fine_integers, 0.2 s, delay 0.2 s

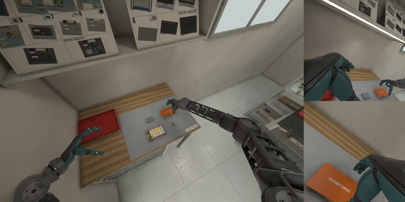R 612 -400 57, 1 0 -100, 100 0 1, 92, tips 15 -6 124, 24 100 126, 6 100 125, -10 40 66. L 458 135 340, 0 -84 -54, -99 8 -13, 96, tips 15 12 123, 21 -106 124, 4 -106 125, -13 -107 122. Base. Camera 227 -32 832, 55 -25 -80, -42 -91 0
61194,-39992,5671,22198,22187,112,9176,1518,-638,12428,2358,10039,12554,607,10038,12547,-984,3998,6576,45794,13495,33970,15156,-17530,9596,9600,1504,1197,12309,2112,-10564,12424,396,-10617,12530,-1256,-10691,12154,0,0,0

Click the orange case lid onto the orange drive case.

61155,-37867,2868,22194,22206,111,9140,1513,-656,12423,2355,10032,12556,605,10018,12548,-986,4008,6536,45782,13574,33974,15160,-17535,9590,9600,1502,1195,12310,2112,-10562,12425,396,-10616,12531,-1257,-10692,12153,0,-3,3
